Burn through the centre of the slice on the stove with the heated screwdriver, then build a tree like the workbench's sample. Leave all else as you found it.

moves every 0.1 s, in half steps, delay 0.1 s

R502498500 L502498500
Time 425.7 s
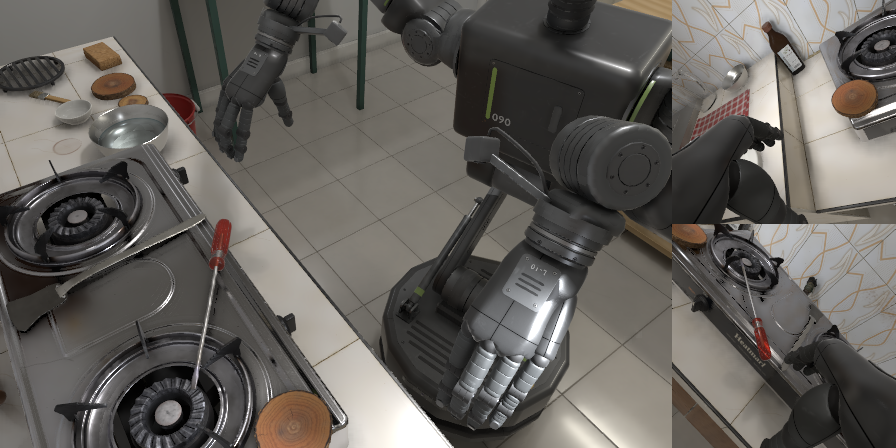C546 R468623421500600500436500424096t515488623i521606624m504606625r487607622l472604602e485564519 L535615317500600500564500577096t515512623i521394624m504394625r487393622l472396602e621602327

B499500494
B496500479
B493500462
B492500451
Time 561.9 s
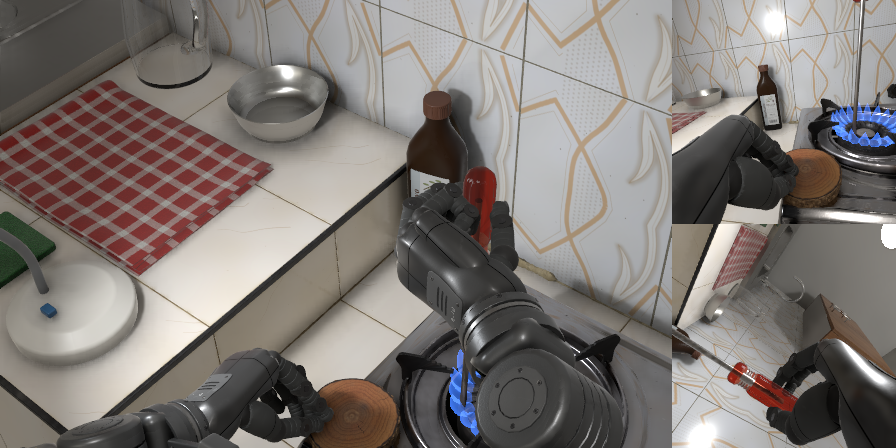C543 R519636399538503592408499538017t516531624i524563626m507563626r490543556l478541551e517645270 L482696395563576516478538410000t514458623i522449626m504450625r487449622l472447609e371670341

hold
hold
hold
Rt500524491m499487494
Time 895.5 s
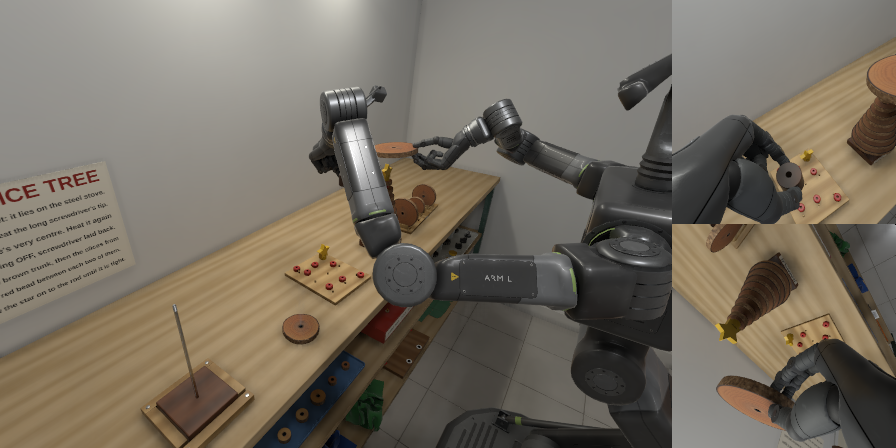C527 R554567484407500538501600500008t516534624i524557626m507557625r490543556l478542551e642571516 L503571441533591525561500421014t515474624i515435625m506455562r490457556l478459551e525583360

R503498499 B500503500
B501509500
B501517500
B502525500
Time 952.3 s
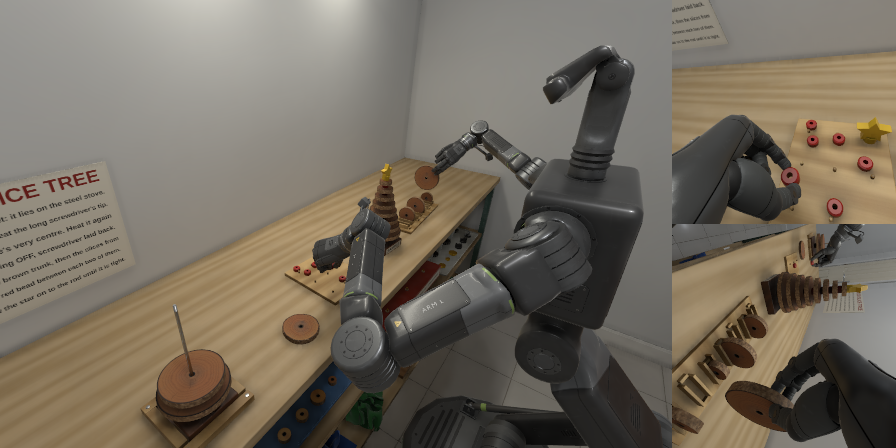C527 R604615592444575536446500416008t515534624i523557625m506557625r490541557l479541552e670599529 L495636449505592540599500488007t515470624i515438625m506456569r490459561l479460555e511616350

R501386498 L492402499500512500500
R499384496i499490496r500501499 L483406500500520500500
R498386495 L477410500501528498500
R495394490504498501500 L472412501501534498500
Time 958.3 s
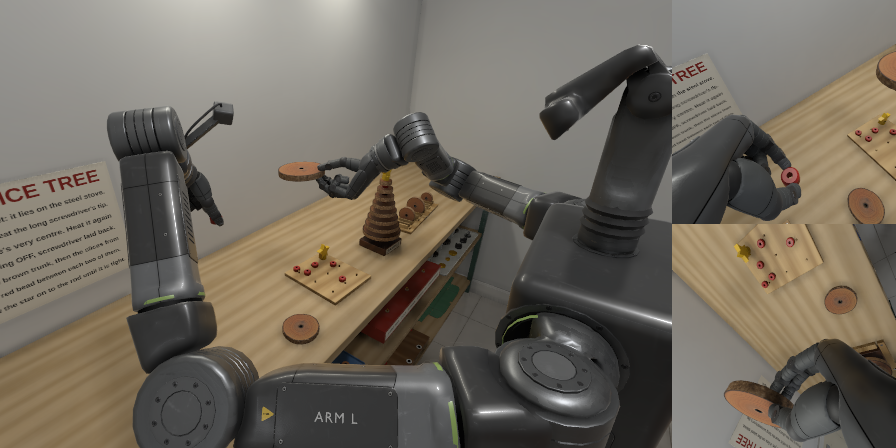C527 R489567428407500537500600500008t515534624i524557625m507557625r490543556l478542551e575579461 L442572384532591525562500421007t515470624i515438625m506456569r490459561l479460555e466581303

B490563501
B491559500
B492555500
B492550500
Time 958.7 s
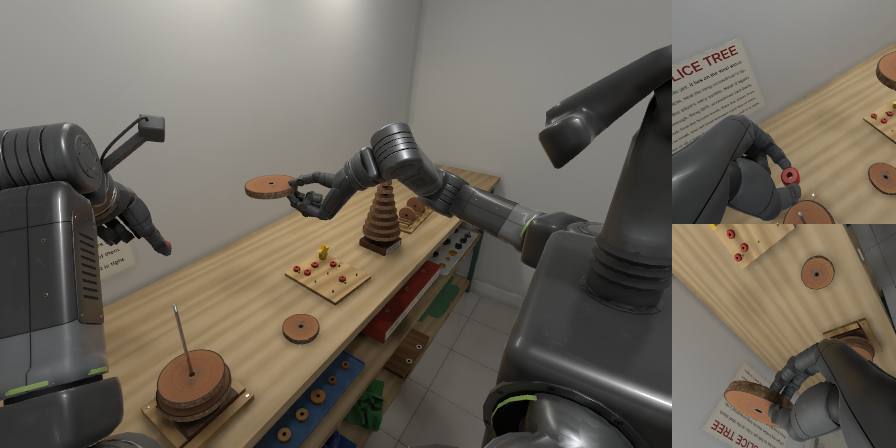C527 R477567404407500537500600500008t515534624i524557625m507557625r490543556l478542551e562579437 L429572360532591525562500422007t515470624i515438625m506456569r490459561l479460555e453581279

B493545500
B494538500
B495531500
B496525500
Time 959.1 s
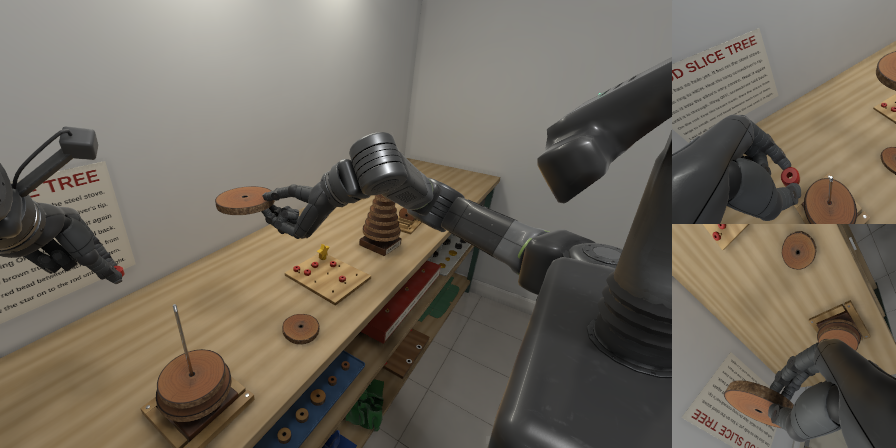C527 R468567388407500537500600500008t515534624i524557625m507557625r490543556l478542551e553579420 L420572344532591525562500422007t515470624i515438625m506456569r490459561l479460555e444581262

B498518500
B499510500
hold
hold
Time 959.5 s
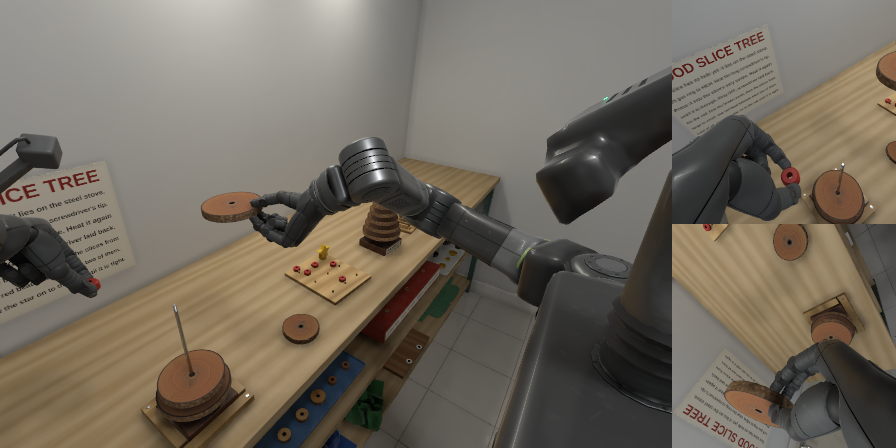C527 R465567382407500537500600500008t515534624i524557625m507557625r490543556l478542551e550579413 L417572338532591525562500422007t515470624i515438625m506456569r490459561l479460555e440581255

hold
hold
hold
hold
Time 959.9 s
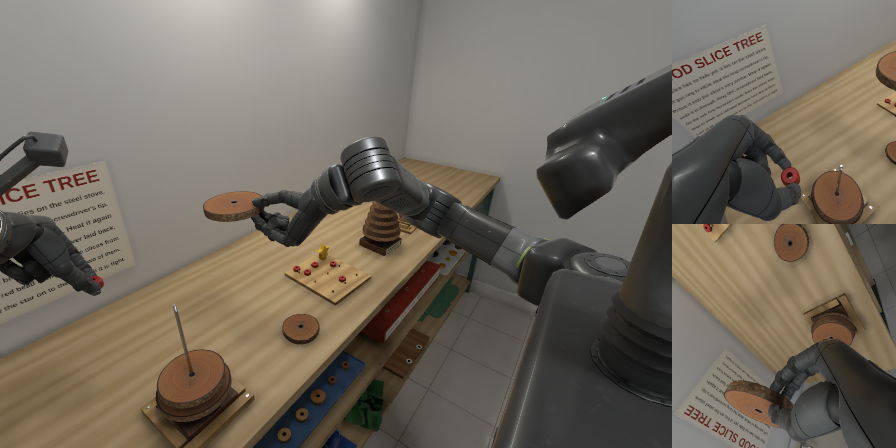C527 R465567383407500537500600500008t515534624i524557625m507557625r490543556l478542551e549579413 L418572339532591525562500421007t515470624i515438625m506456569r490459561l479460555e440581255

hold
hold
L512510513
L521526526
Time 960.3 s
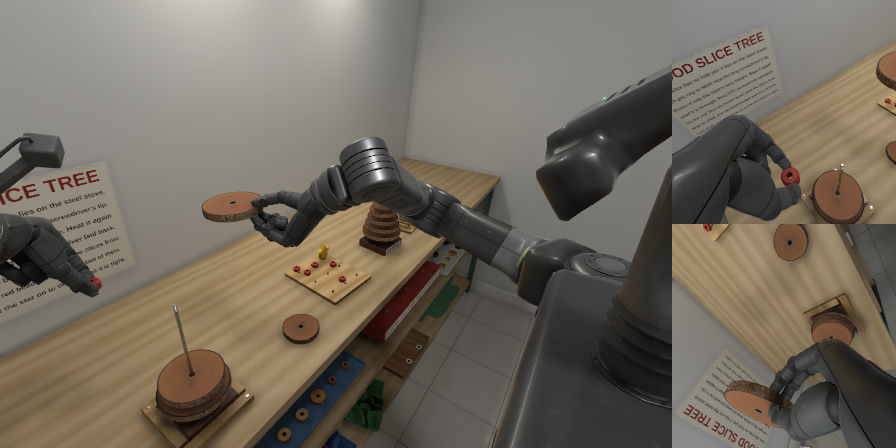C527 R465567383407500537500600500008t515534624i524557625m507557625r490543556l478542551e549579413 L417572339532591525562500422007t515470624i515438625m506456569r490459561l479460555e440581255

L527542539501500503500
L531546545
L534550548502502501500
L532548547502502501500
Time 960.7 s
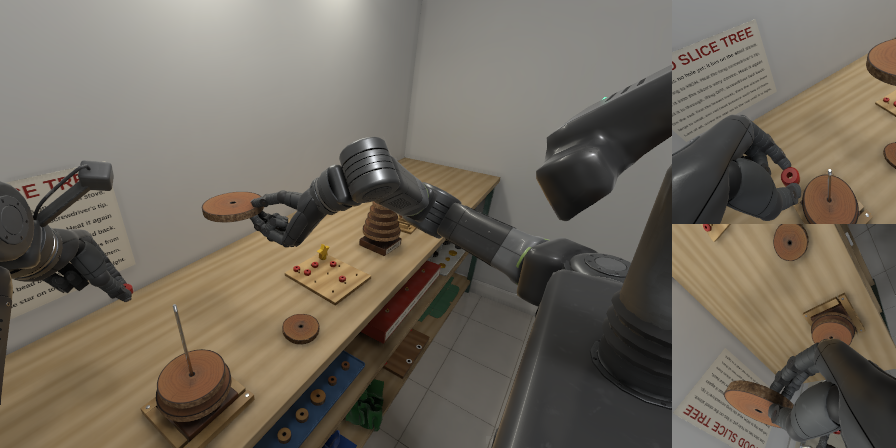C527 R465567383407500537500600500008t515534624i524557625m507557625r490543556l478542551e549579413 L424582349532591526562501421007t515470624i515438625m506456569r490459561l479460555e441588258

L528544541
L523532531502500501500
L513516517
L508504507
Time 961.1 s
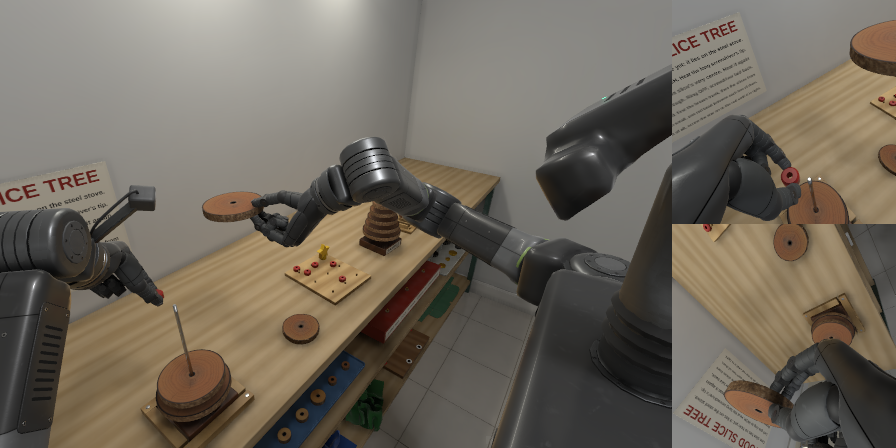C527 R465567383407500537500600500008t515534624i524557625m507557625r490543556l478542551e549579413 L428590355531591526561502421007t515470624i515438625m506456569r490459561l479460555e442592261

L503498499
hold
hold
hold
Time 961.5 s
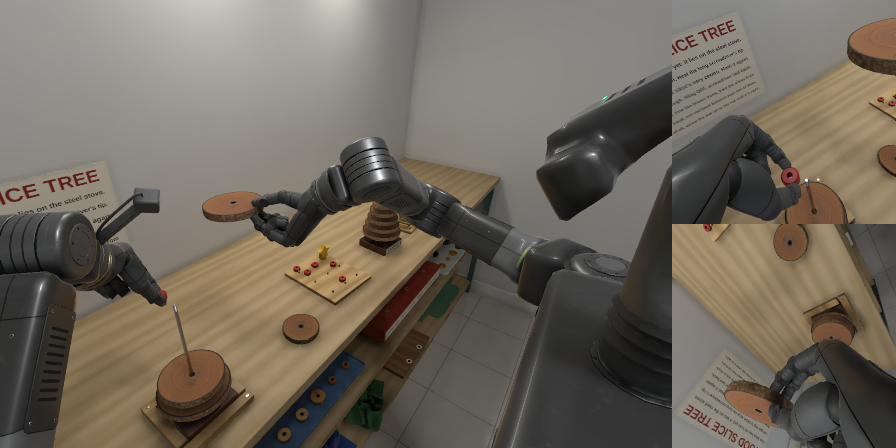C527 R465567383407500537500600500008t515534624i524557625m507557625r490543556l478542551e549579413 L428590356531591526561502421007t515470624i515438625m506456569r490459561l479460555e442592261

L509502505
L514506509502500501500
L518508510
L516508510
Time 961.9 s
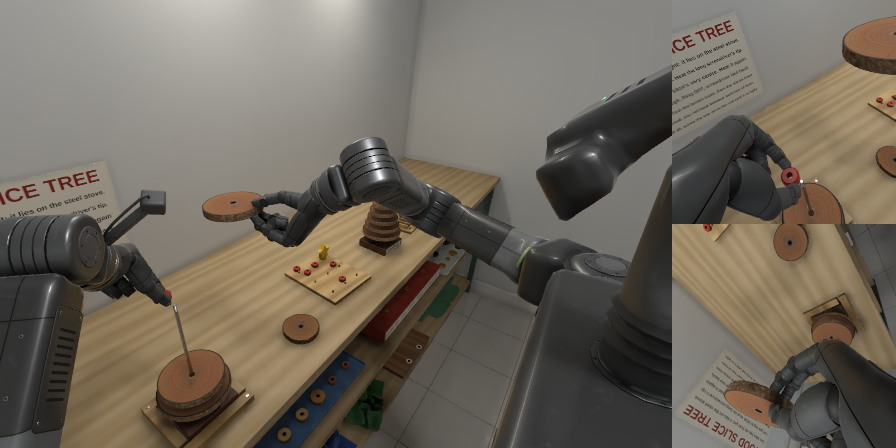C527 R465567383407500537500600500008t515534624i524557625m507557625r490543556l478542551e549579413 L429591357531591527561502421007t515470624i515438625m506456569r490459561l479460555e442593261

L514508507
L509508503
L504508501
L502510501
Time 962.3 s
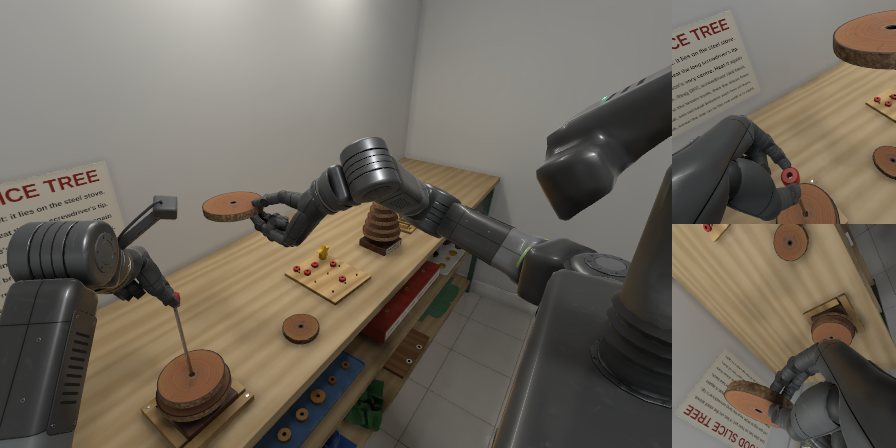C527 R465567383407500537500600500008t515534624i524557625m507557625r490543556l478542551e549579413 L432594358531591527561503421007t515470624i515438625m506456569r490459561l479460555e442595262

L503512499
L503516499t502495499m500500499l500499499
Rt504522492i498491497 L501524498
L503534499
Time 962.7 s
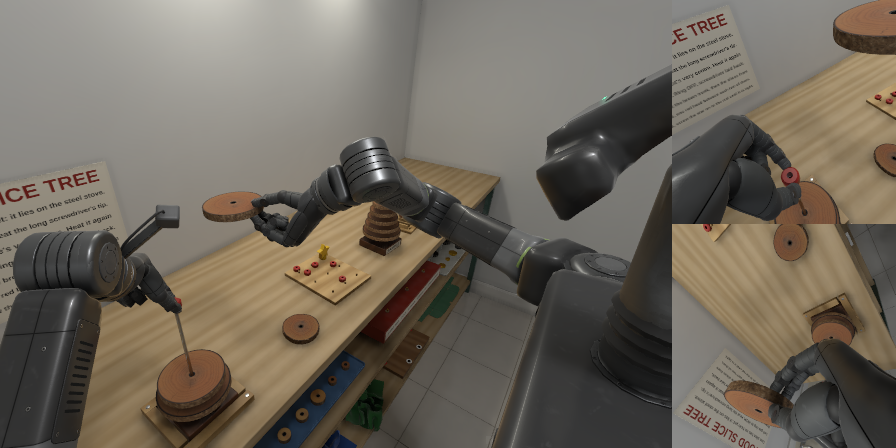C527 R465567383407500537500600500008t515534624i524557625m507557625r490543556l478542551e549579413 L432597358531591527561502421007t516470624i515438625m506456569r490459561l478460555e443597261

L503550499
L503568499
L500586500t499496499
L502596501e515546476
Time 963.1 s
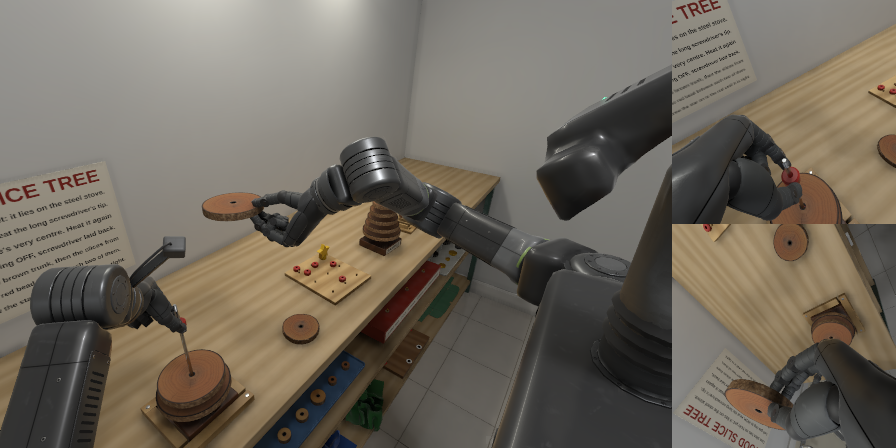C527 R465567383407500537500600500008t517535624i525558626m507557625r490543556l478542551e549579413 L431612358531591527561502421007t517470624i515438626m506456568r490459561l478459555e445605257

L503600499e517544476
L503596499e518542479
Rt502521492 L501572498
L502546501
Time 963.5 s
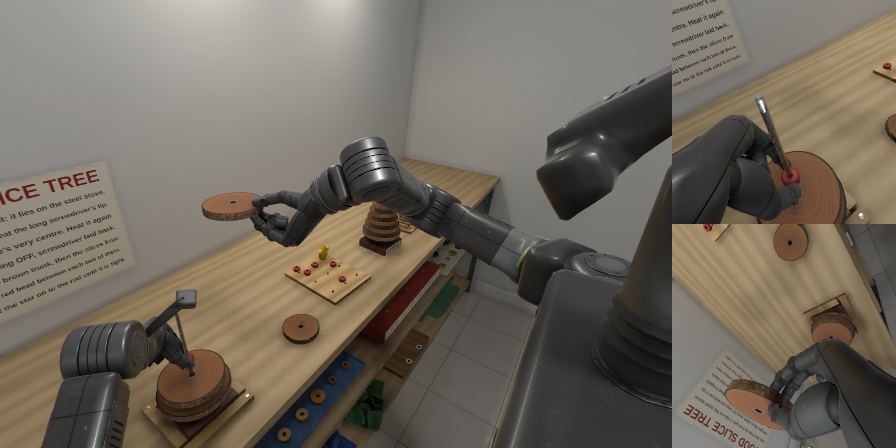C527 R465567383407500537500600500008t517535624i525558626m507557625r490543556l478542551e549579413 L431630358531591527561502421007t516470624i515438626m506456568r490459561l478459555e448612254

L502524501
L502514501t500497499i500503499
L503508499t500499500i500501500
L503506499t500501500i500499500
